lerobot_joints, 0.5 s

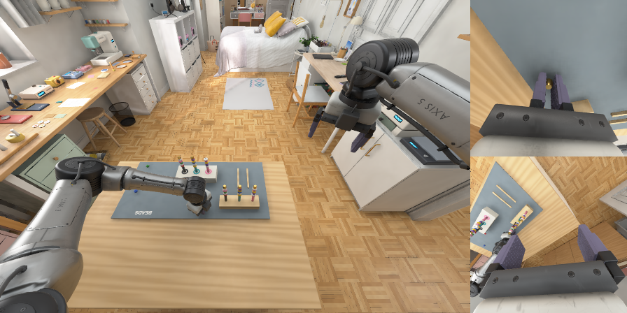R joints 111 5 -97 54 -70 98 -131, 624 -13 431, 0 0 -100, 0 -100 0, 94. L joints 61 64 -93 116 64 -70 -32, 395 317 24, 0 0 -100, 100 2 0, 13. Torso joints 376. Base. Camera 227 41 703, 56 35 -75, 53 -85 0
{"right_j1.pos": 111.3, "right_j2.pos": 5.0, "right_j3.pos": -97.5, "right_j4.pos": 54.1, "right_j5.pos": -69.5, "right_j6.pos": 98.1, "right_j7.pos": -130.9, "right_grip.pos": 100, "left_j1.pos": 61.1, "left_j2.pos": 63.8, "left_j3.pos": -93.2, "left_j4.pos": 116.4, "left_j5.pos": 64.4, "left_j6.pos": -70.4, "left_j7.pos": -31.5, "left_grip.pos": 14, "t1.pos": 376.3, "forward.pos": 0.0, "left.pos": 0.0, "turn_left.pos": 0.0}

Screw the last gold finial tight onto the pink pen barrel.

{"right_j1.pos": 111.3, "right_j2.pos": 5.0, "right_j3.pos": -97.5, "right_j4.pos": 54.0, "right_j5.pos": -69.5, "right_j6.pos": 98.1, "right_j7.pos": -130.9, "right_grip.pos": 100, "left_j1.pos": 66.3, "left_j2.pos": 65.6, "left_j3.pos": -87.5, "left_j4.pos": 115.1, "left_j5.pos": 72.7, "left_j6.pos": -77.0, "left_j7.pos": -23.1, "left_grip.pos": 0, "t1.pos": 376.3, "forward.pos": 0.1, "left.pos": -0.1, "turn_left.pos": 0.0}
